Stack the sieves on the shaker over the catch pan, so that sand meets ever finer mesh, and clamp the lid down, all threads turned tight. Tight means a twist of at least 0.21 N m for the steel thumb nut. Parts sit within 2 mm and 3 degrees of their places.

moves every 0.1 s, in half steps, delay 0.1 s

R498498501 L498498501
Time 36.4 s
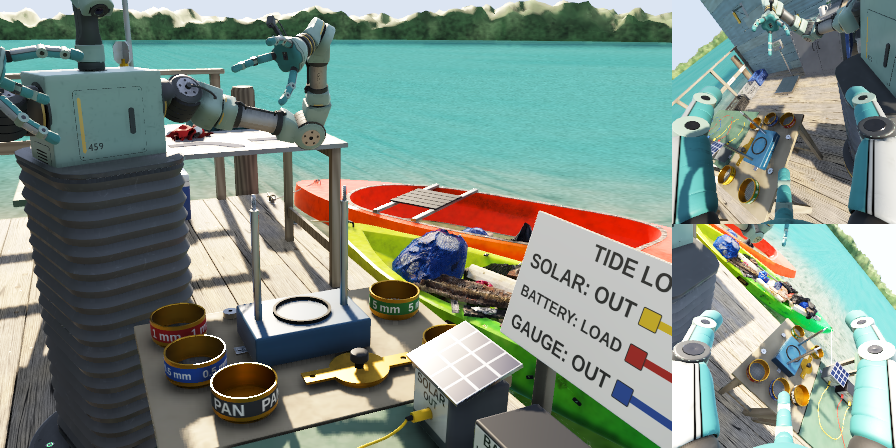C518 R383530517573541555564488424142t500418647i571541647m429541647e302562502 L459527625447531421416497555142t500582647i571459647m429459647e480573697

B502503497
B509509490
B518518481
B527528472
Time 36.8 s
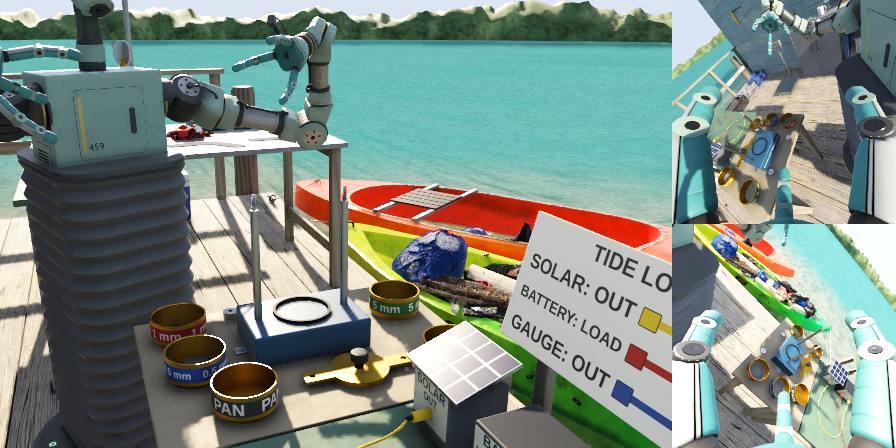C518 R382530516574541554563487423142t500418647i571541647m429541647e302562502 L460526623446531422417497556142t500582647i571459647m429459647e483573695

B534536464
B540541457
B544544453
B547546451
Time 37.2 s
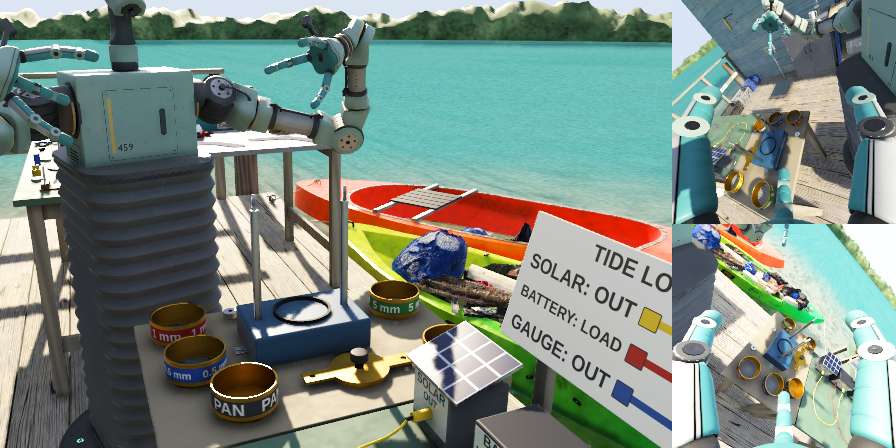C518 R393530512579541545554488417142t500418647i571541647m429541647e309561507 L482527609437531428424497565142t500582647i571459647m429459647e508573681

B547546450
B544544452
B540540457
B534535463
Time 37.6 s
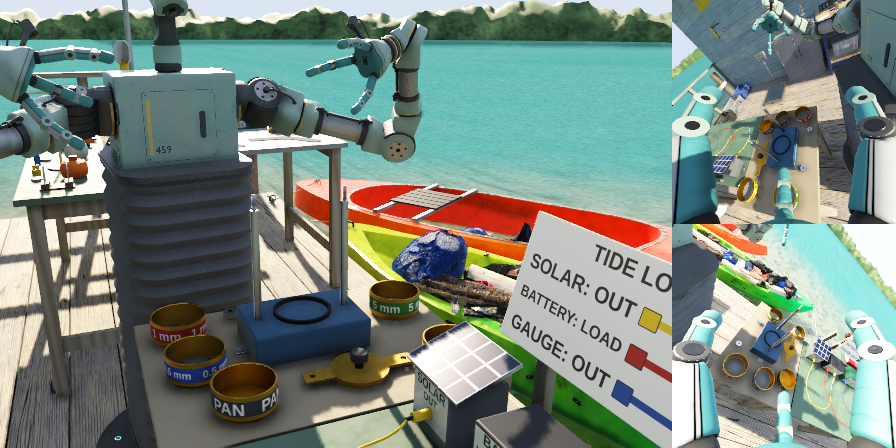C518 R402530505585541534542488410142t500418647i571541647m429541647e318562512 L504527589428531438434496575142t500582647i571459647m429459647e540573656

B527528471
B519520479
B510510489
hold
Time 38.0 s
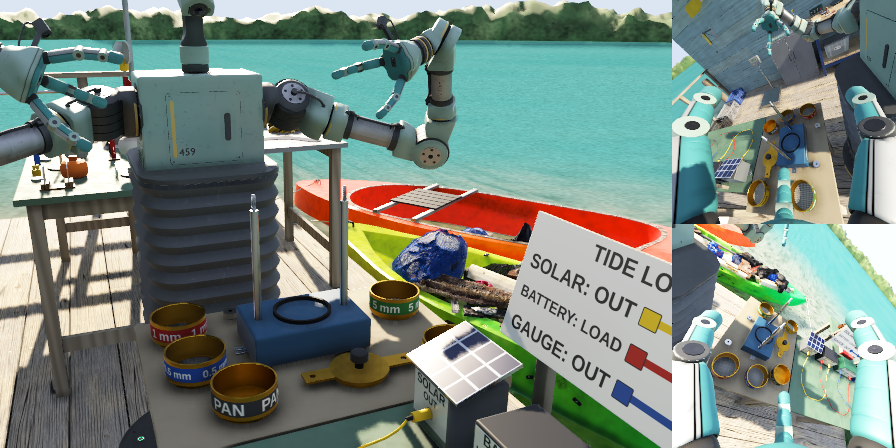C518 R407530501587541527534488407142t500418647i571541647m429541647e324562515 L515527576423531444440496580142t500582647i571459647m429459647e559573638

hold
hold
hold
hold
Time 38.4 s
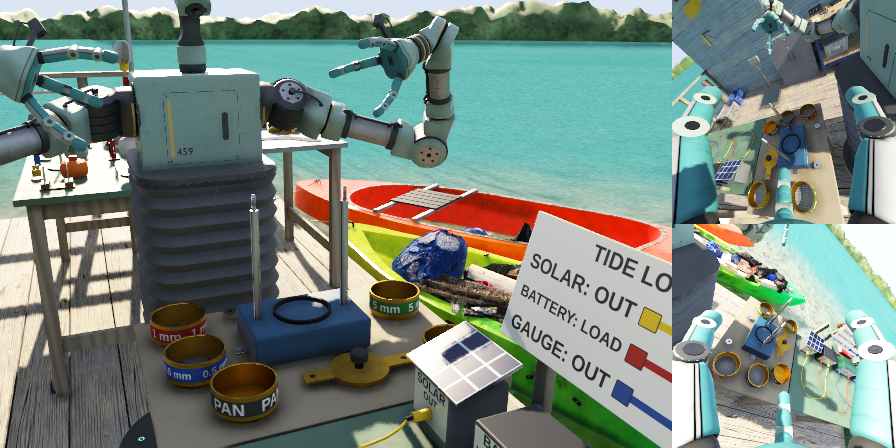C518 R404530502587541527534488407142t500418647i571541647m429541647e324562515 L513526577423531444441497580142t500582647i571459647m429459647e559573636

hold
hold
hold
hold
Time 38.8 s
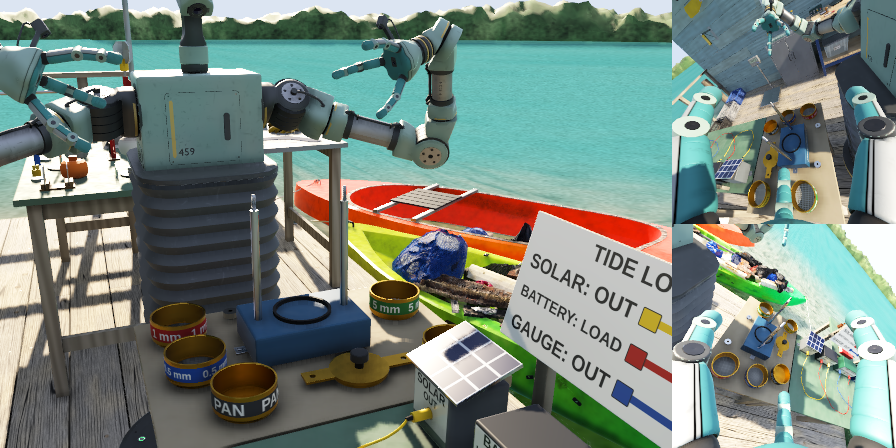C518 R406530501587541527534488407142t500418647i571541647m429541647e324562515 L514527576423531444440497580142t500582647i571459647m429459647e559573636

hold
hold
R502500501500502500500t500501500i499500500m501500500 L500502500500498500500t500499500i499501500m501500500
R517512492499508504500t500509500i492496500m508496500 L502514494503492497500t500491500i492505500m508505500
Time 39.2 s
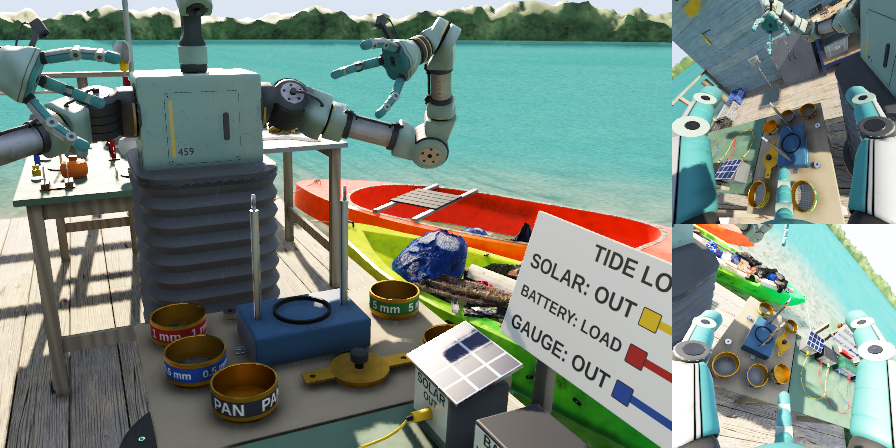C518 R406530501587541527534488407142t500418647i571541647m429541647e324562515 L514527576423531444440497580142t500582647i571459647m429459647e559573636

R532528482500518506500t500512500i490494500m510494500 L506532487506484493500t500488500i490506500m510506500
R554546470501528511500t500505501i495497502m505497502 L509552477511474491500t500495501i495503502m505503502
R570560460500536515500t500515502i480488503m520488503 L513568470513466489500t500485503i479512504m521512504
R580568454501542517500t500500499i498499499m502499499 L514576465516462488500t500500499i498501499m502501499
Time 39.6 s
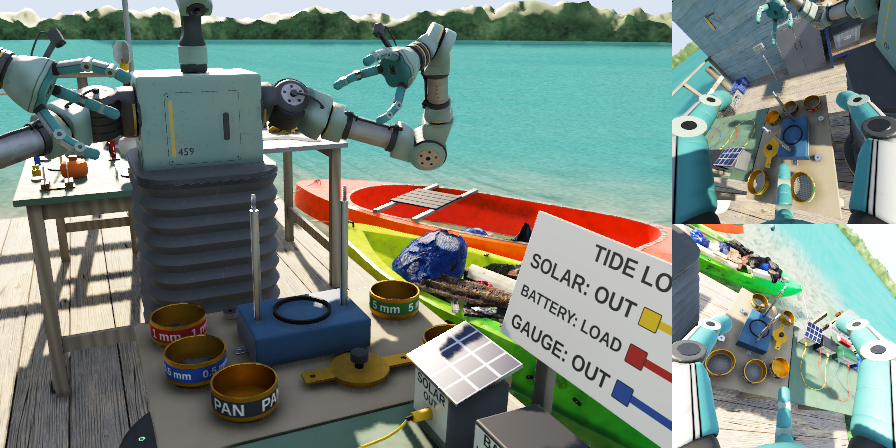C518 R412536497588545517524489403128t500428648i562536648m438536648e326563515 L515533573431536438432496573128t500572648i562464648m438464648e559575639

R583570451501544517500i502501497m498501497 L515578463518460488500t500502498i502499497m498499497
R581570450504544516500t500498500i501501499m499501499 L515578461517458490500t500504499i506497498m494497498
R580568452504544516500t500518501i479488500m521488500e556520479 L516576459519458491500t500485501i482510500m518511500e493514517
R575566457506544514500t500501499i502501499m498501499e560518478 L517574455519460493500t500499500i501499500m499499500e495508509
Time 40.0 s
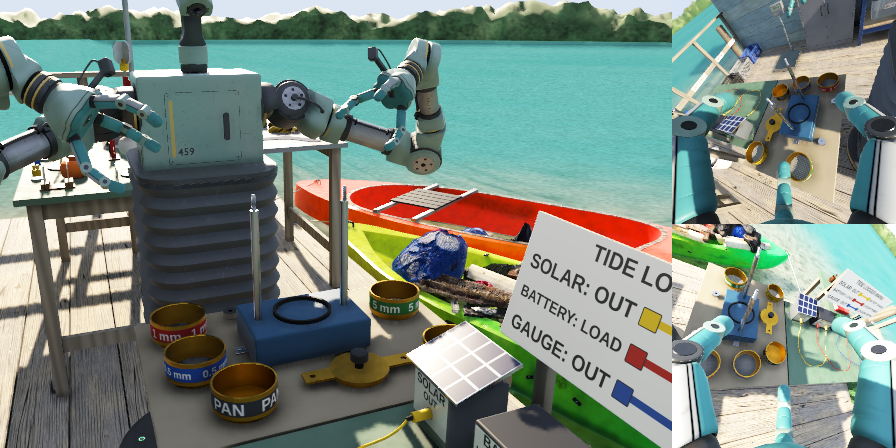C518 R427549487584554495499492400116t500431648i556533648m444533648e332566512 L519548566450547427416494554120t500570647i558467647m442466647e557579644

R572562460506544514500t500495498e562514478 L518570453521460493500m495497499e501496504
R565560462508544515500e562508480 L518568451520460495500e504488499
R560558465509544513500t500496500 L521564450520458495500e509480492
R555556468511544513500 L522562446520458497500i502499499e510478478
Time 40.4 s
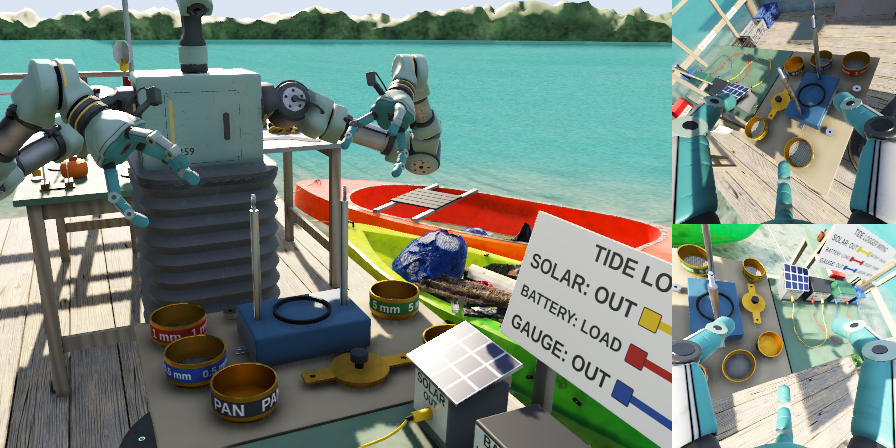C518 R440561479575562477474496404120t500431646i559534647m441534647e342569508 L523561557470558424405491531121t500569647i559466647m441466647e556579646

R550554471511544512500 L523560442521460498500e512478464
R544552475511544512500 L524558438521460500500e510484444
R540550478512544510500e556488487 L524554436520460502500
R535546481514544510500e550474485 L525552434520460504500
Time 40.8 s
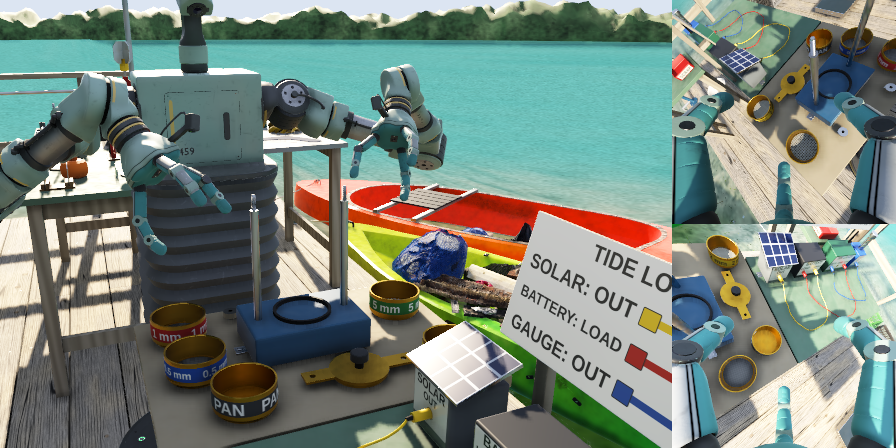C518 R448571474562570463449499414122t500430647i560535646m440535646e353569505 L529573546489568428401490505122t500570647i560465647m440466647e558576640

R528542483514542508500e542460485 L526550430520460504500
R522540488514542508500e539456486 L527548429519460505500
R517538490515542506500e537454488 L527546427519458507500e492496410
R517538492515544504500e541454489 L527546427519458507500e493484417
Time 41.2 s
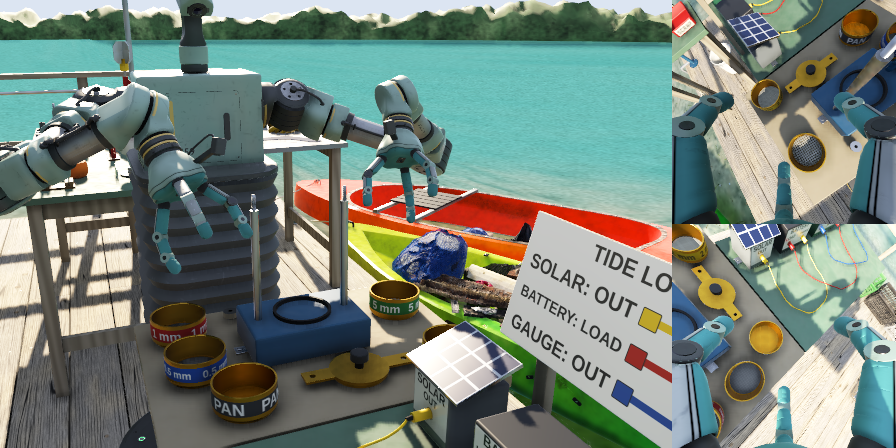C518 R453579470547576455429503430122t500430647i560535646m440535646e361563503 L534582534503576436403487480122t500570647i560465647m440466647e558576626

R515538492515544504500e542456491 L529546427518460509500e493478423
R515536492516544502500e545460494 L529546427518460511500e491472423
R515536492516544501500e547464495 L532546426516460511500e486474423
R515536492516544501500e549466497 L532546426515460513500e483476422
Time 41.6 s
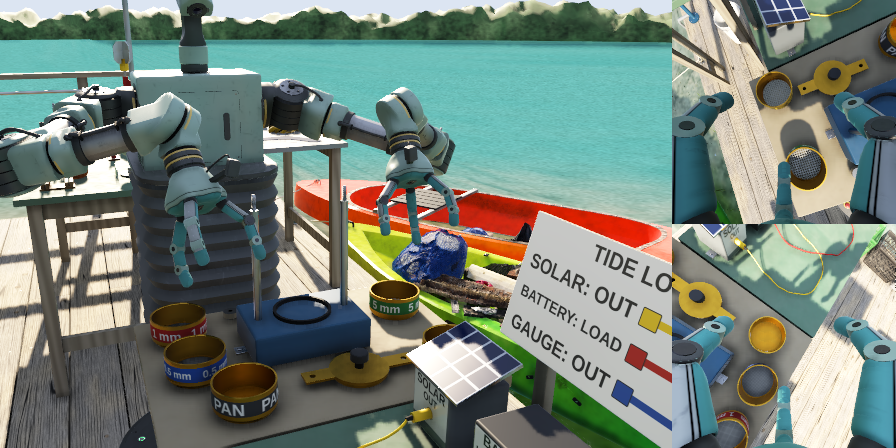C518 R456587468532582452413507452122t500430647i560535646m440535646e368555501 L540591521513584447412485455122t500570647i560465647m440466647e557572612

R515536492517542499500e550470500 L532546426515460513500e479476421
R515536492517542499500e552474500 L532544426513460514500e475476420
R515538492518542497500e551478502 L529546427512460516500e471478421
R513536491516544496500e551486504 L528554431510462515500e468482424
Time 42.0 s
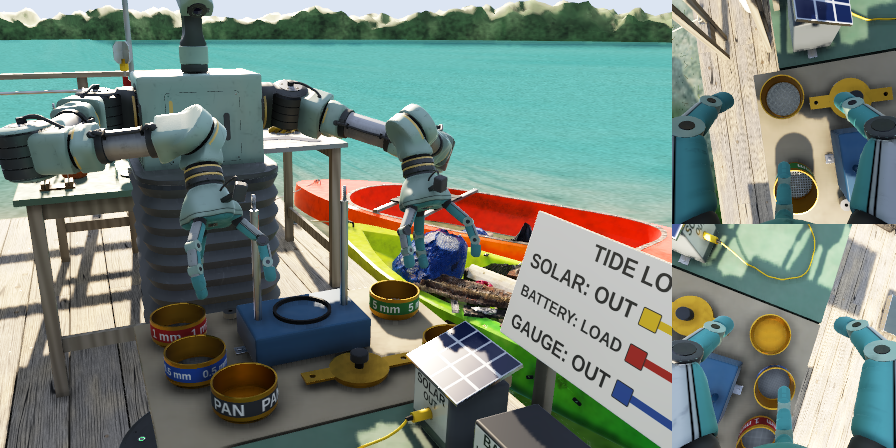C518 R459594467520587454403511477122t500430647i560535646m440535646e376549501 L546600508517590459427483433122t500570647i560465647m440466647e554568599

R513538491516544494500e550502506 L526560437508466515500e465490432
R513536491515542492500 L518560457504476509500e472500451
R513540491515542492500 L509554477501486504500e483504472
R512546493513540491500e541520508 L502534494
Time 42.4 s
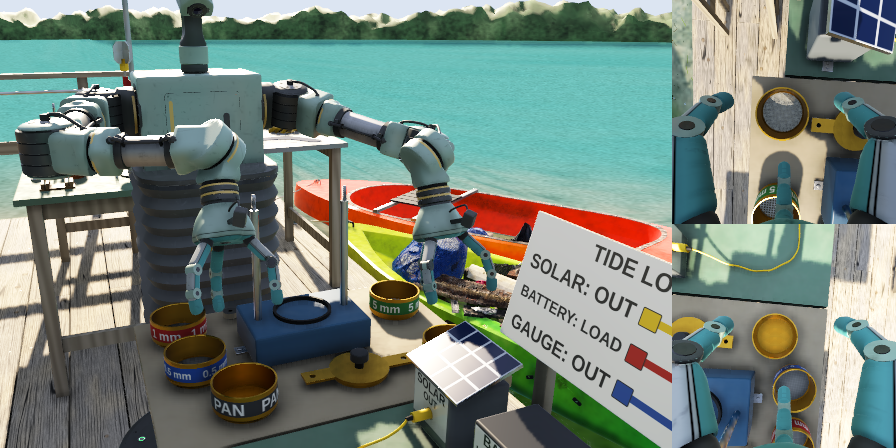C518 R462601465512590459401515505122t500430647i560535646m440535646e384548502 L551611498517593467443482420122t500570647i560465647m440466647e549565588

R512556495513538491500
R507558496508528494500
R502554499
R500534500
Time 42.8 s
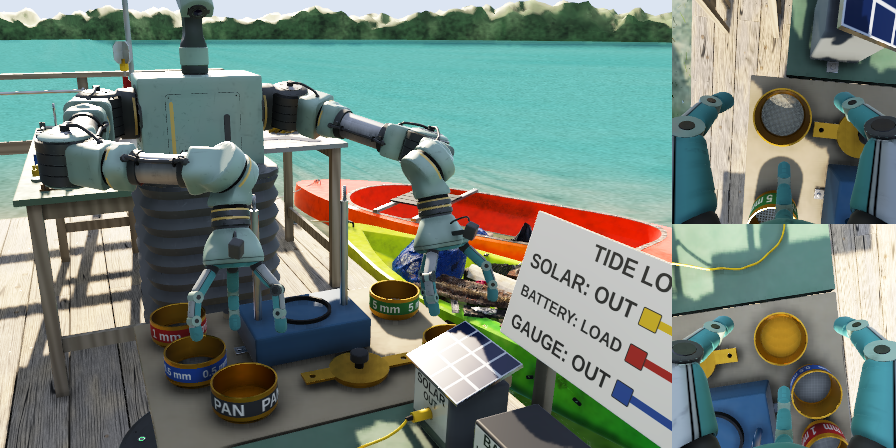C518 R464611464507593463405518526122t500430647i560535646m440535646e390553503 L552615497517593467444481419122t500570647i560465647m440466647e549566587

R498516501501500498500
hold
hold
R497496503500500500500
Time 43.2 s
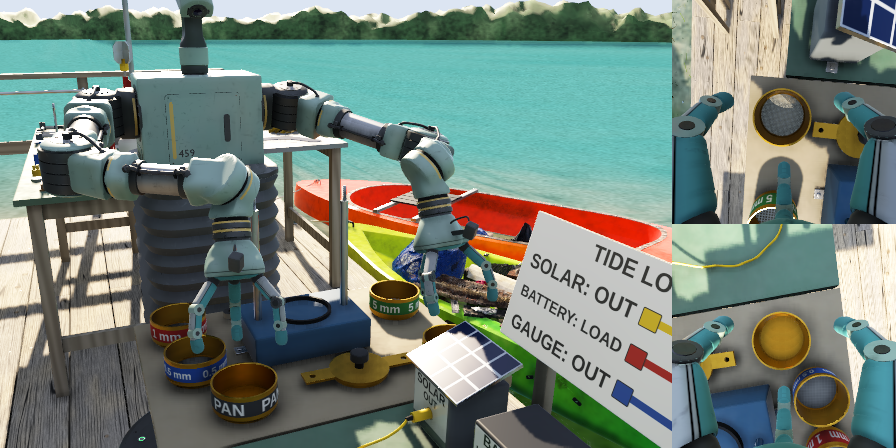C518 R464615463508593464406519527122t500430647i560535646m440535646e391556503 L551615497517593467444481419122t500570647i560465647m440466647e549566587

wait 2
R498498501 L495496503
L495494503
L495494503
hold
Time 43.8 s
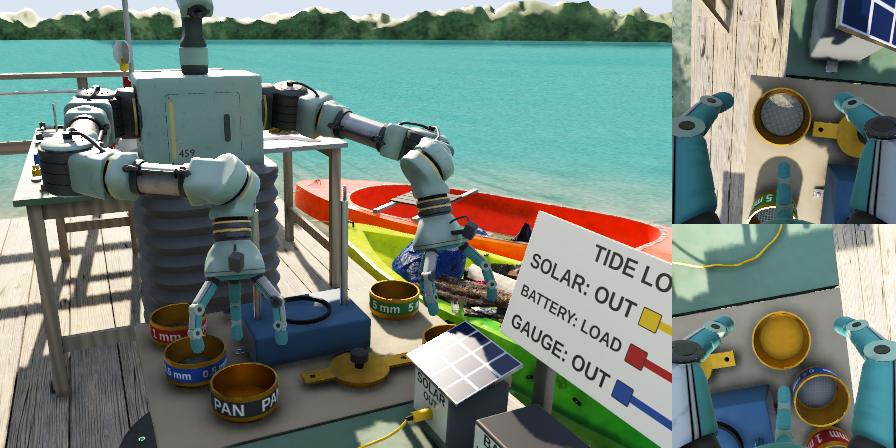C518 R464615463508593464406518527122t500430647i560535646m440535646e391556503 L551615497517593467444481419122t500570647i560465647m440466647e549566587

hold
R499514502502500501500
R500532500506500502500
R502554499508500500500
R501568498508500500500
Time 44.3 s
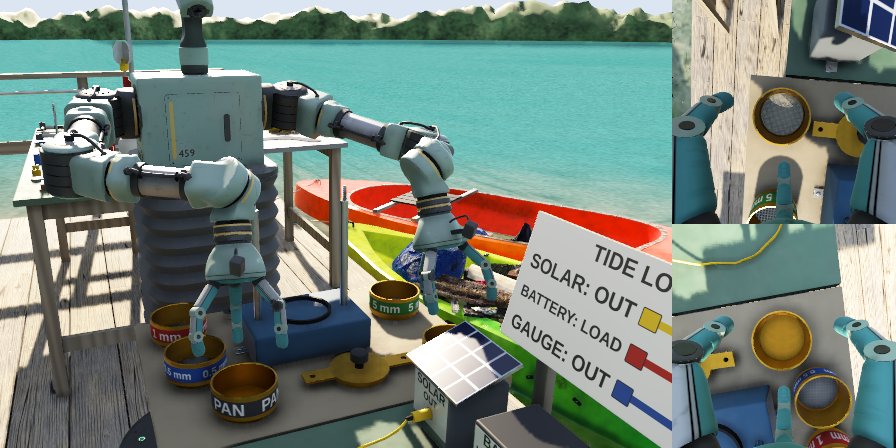C518 R464617464507593465406518528122t500430647i560535646m440535646e392557504 L551614497517593467444481419122t500570647i560465647m440466647e549566587

R500572500506500500500
R498568501504500501500t500506500i496497500m504497500
R498552501t500514500i489494500m511494500
R498536501502500501500i489494500m511494500
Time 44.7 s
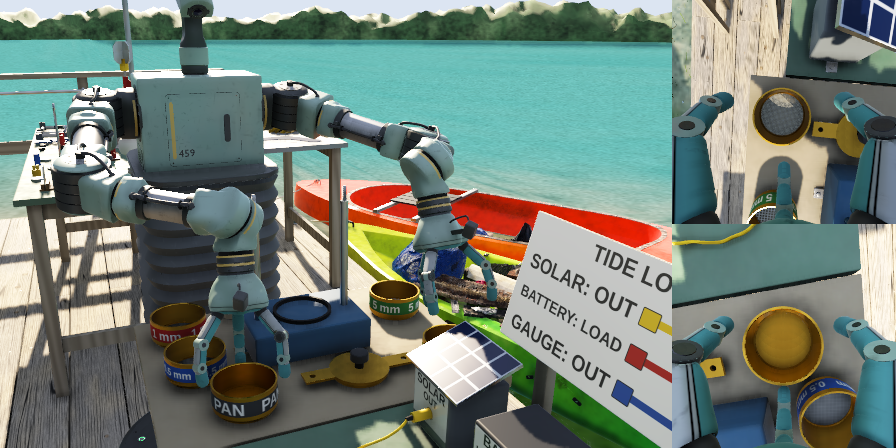C518 R465630463507595469405516528120t500432647i559534646m441534646e395564506 L551614497517593467444481419122t500570647i560465647m440466647e549566587

R498518501i495497500m505497500
Rt500499501i492495501m508495501
Rt500515500i472483497m527484497
Rt500532496i455474488m544474488
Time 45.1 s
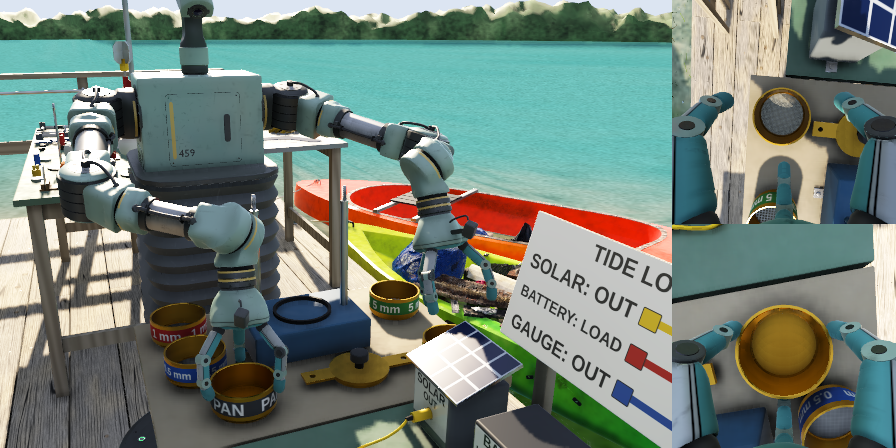C518 R465634463506595470405515529103t500440647i552530646m449530646e396567506 L551614497517593467444481419122t500570647i560465647m440466647e549566587

Rt500538494i451473484m547473484
Rt500532496i456476487m542476488
Rt500527497i462479490m537479491
Rt500522499i467481494m531482494
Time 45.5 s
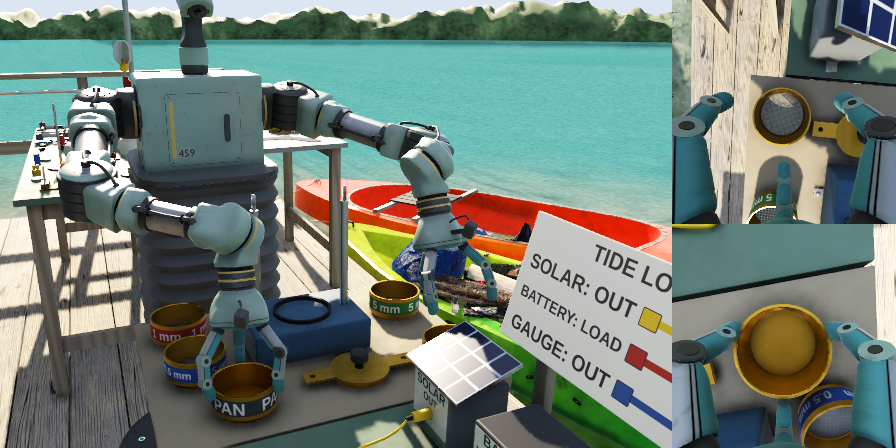C518 R465634463506595470405515529099t500441647i550528647m451528646e396567506 L551614497517593467444481419122t500570647i560465647m440466647e549566587

Rt500517500i473484496m526484497
R498496501t500512500i479488498m520488498
R497472503t500511501i481489499m517489499
R499442504t500510500i482490499m516490499
R500402506t500511500i483490499
R501376511i484490499m515492499
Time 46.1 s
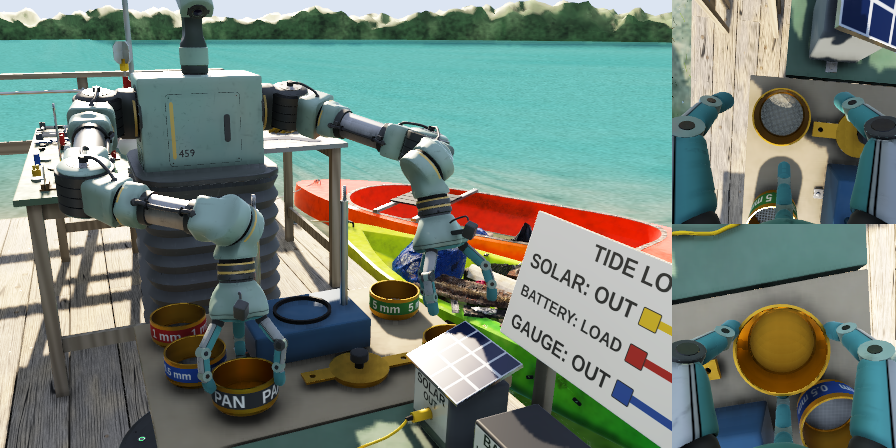C518 R465629463506595470405515529100t500439647i549528647m451527647e395565506 L551615497517593467444481419122t500570647i560465647m440466647e549566587

R503364520500498500500t500512500m516491499
R504362524500496500500t500513500i483489498e499420496
R508364529500494500500e506424500
R510364532500494500500
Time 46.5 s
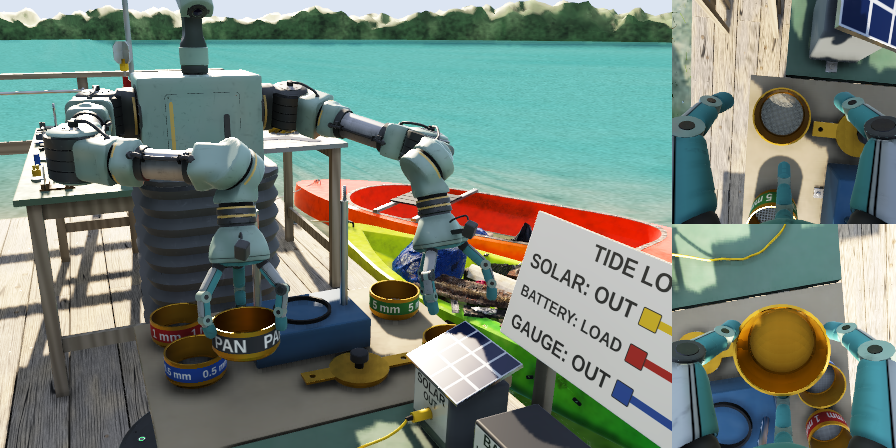C518 R466606466507595470405515527099t500439647i549528647m451527647e394551504 L551614497517593467444481419122t500570647i560465647m440466647e549566587

R512366537500494500500i484488499
R513368543500492500500
R514372552500492500500
R517376559502492501500
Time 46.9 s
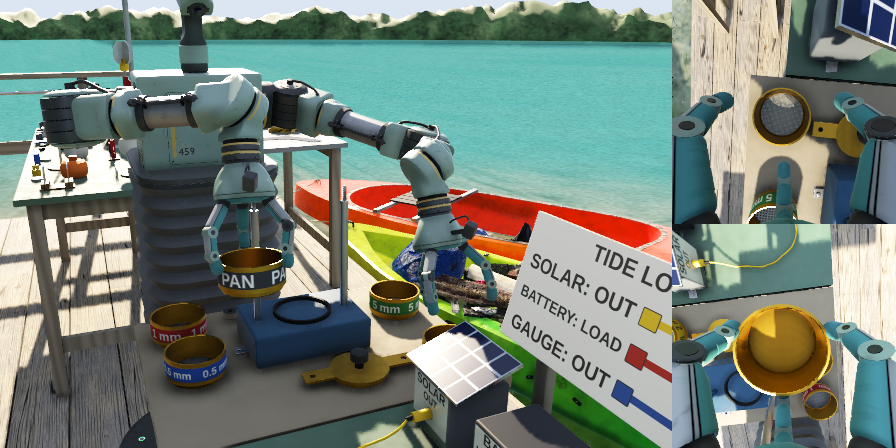C518 R468584473508595470404515523099t500439647i549528647m451527647e394536505 L551615497517593467444481419122t500570647i560465647m440466647e549565587

R521384571502494501500
R527392580502492501500
R531408596500492500500i484487498m515490499
R536426608500492500500e541454530
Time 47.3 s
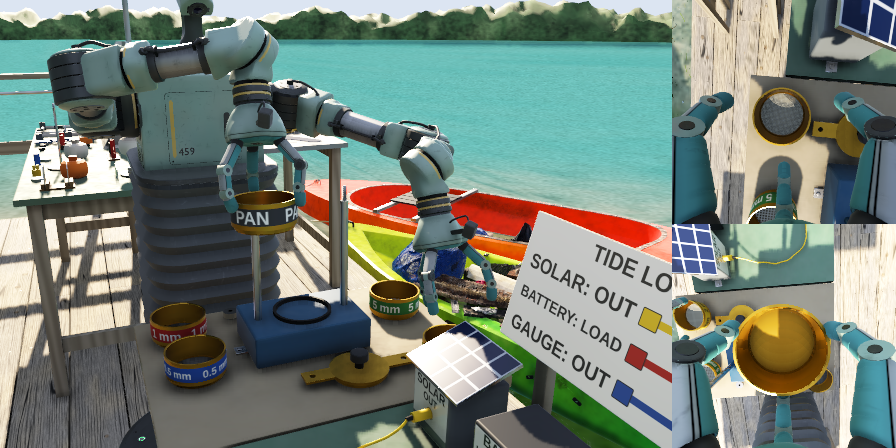C518 R473564485509595471403515519099t500439647i550527647m451527647e398522509 L551614497517593467444481419122t500570647i560465647m440466647e549565587

R539448617500492500500e548468530
R543472620e554482530
R538508615500494500500t500513501i485488499m514490499e552504521
R534544601500494500500
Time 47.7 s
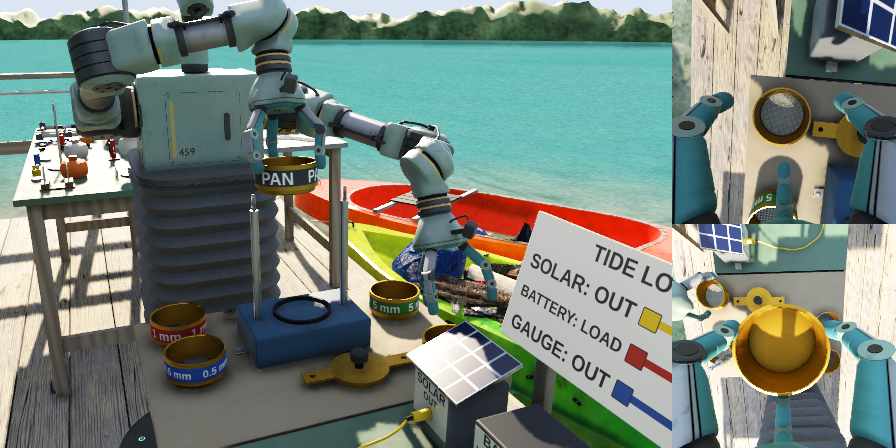C518 R480556505510595472402515515100t500438647i550527647m451526647e405514514 L551614497517593467444481419122t500570647i560465647m440466647e549566587

R521584571
R511612541
R501628517
R496632505t500514500i485487498m515490499
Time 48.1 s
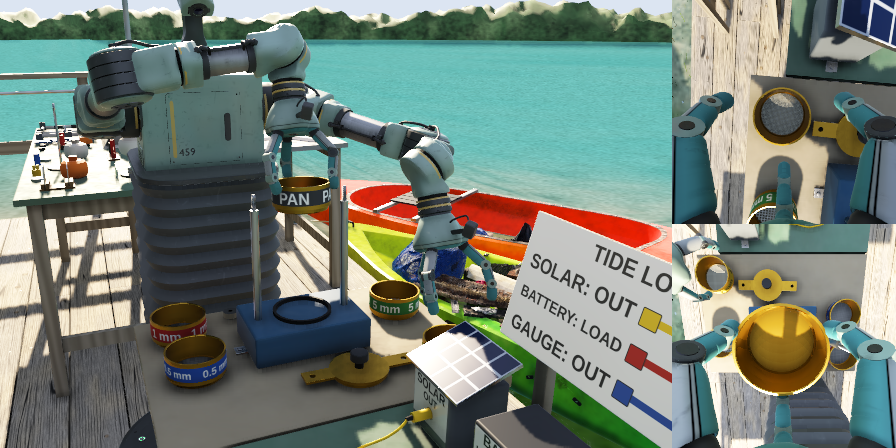C518 R485571517511595472402514512100t500438647i550526647m451526647e411521514 L551614497517593467444481419122t500570647i560465647m440466647e549566587

R495632503e505600483
R497632503e504606487
R497630503
R498622501500500500500
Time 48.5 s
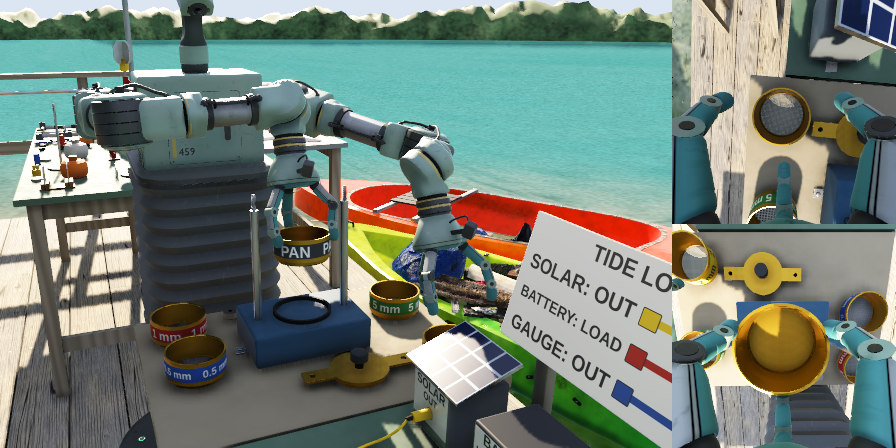C518 R485595517510595472402514512100t500438647i550526647m452526647e412538511 L551614497517593467444481419122t500570647i560465647m440466647e549566587

R498602501t500513501i485488499m513490499
R498574501e505542504
R497540503e500514500
Rt500515500i486488499
